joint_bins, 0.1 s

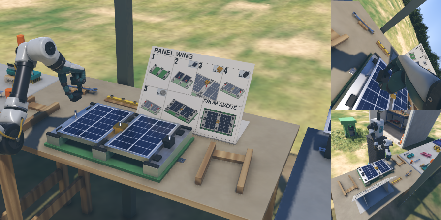R joints 37 12 101 -8 -102 2, 543 -363 163, -6 -23 -97, 97 -26 0, 22, tips 15 21 125, 14 71 125, 6 45 62, -10 43 56, -22 42 51. Torso joints 340. Base. Camera -724 -922 811, 87 16 -47, 19 -98 2

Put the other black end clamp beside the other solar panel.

125 126 125 125 133 129 18 128 128 128 128 128 128 128 128 128 128 128 128 128 128 128 128 128 128 128
